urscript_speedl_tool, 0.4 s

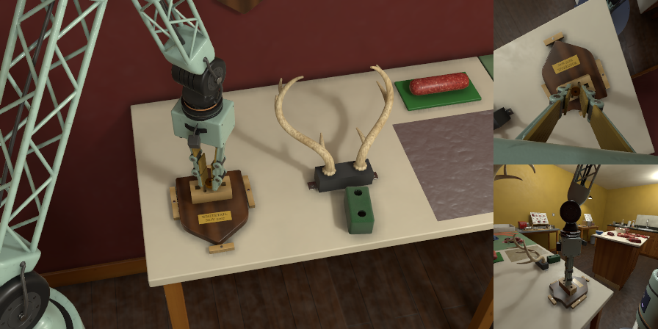R -116 1230 1046, 0 100 -1, -93 0 37, 23. Camera 1312, -2 75 66, 100 2 0

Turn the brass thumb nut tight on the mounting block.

speedl(in_tool([0.000, 0.001, 0.000, 0.00, 0.00, -0.26]), a=5)
rq_move(206)
